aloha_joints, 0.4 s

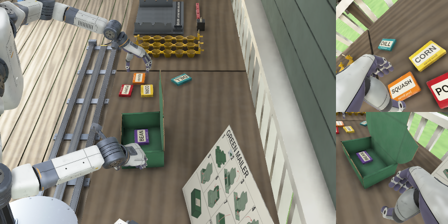R joints 13 73 -26 107 101 -49 -8, 456 -302 129, -20 37 -91, 88 47 0, 46, tips 15 16 124, 21 77 125, 4 77 125, -12 77 121, -28 80 109. L joints 54 66 -73 88 68 -37 14, 587 401 60, 0 0 -100, -98 21 0, 74, tips 15 -2 125, 21 -91 126, 4 -91 125, -12 -91 122, -28 -93 108. Torso joints 688. Base. Camera 408 -1395 1135, 14 79 -59, 98 -18 -1
[0.936, 1.160, -1.270, 1.529, 1.180, -0.644, 0.252, 0.77, 0.015, -0.002, 0.125, 0.021, -0.091, 0.126, 0.004, -0.091, 0.125, -0.012, -0.091, 0.122, -0.028, -0.093, 0.108, 0.234, 1.280, -0.452, 1.875, 1.759, -0.863, -0.144, 0.48, 0.015, 0.016, 0.124, 0.021, 0.077, 0.125, 0.004, 0.077, 0.125, -0.012, 0.077, 0.121, -0.028, 0.080, 0.109, 0.688, 0.000, 0.000, 0.000]

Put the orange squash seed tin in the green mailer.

[0.906, 1.109, -1.320, 1.447, 1.165, -0.555, 0.243, 0.77, 0.015, -0.002, 0.124, 0.021, -0.092, 0.126, 0.004, -0.091, 0.125, -0.012, -0.092, 0.122, -0.028, -0.093, 0.108, 0.236, 1.279, -0.452, 1.873, 1.759, -0.865, -0.144, 0.48, 0.015, 0.016, 0.124, 0.021, 0.077, 0.125, 0.004, 0.077, 0.125, -0.012, 0.077, 0.121, -0.027, 0.079, 0.109, 0.688, 0.000, 0.000, 0.000]
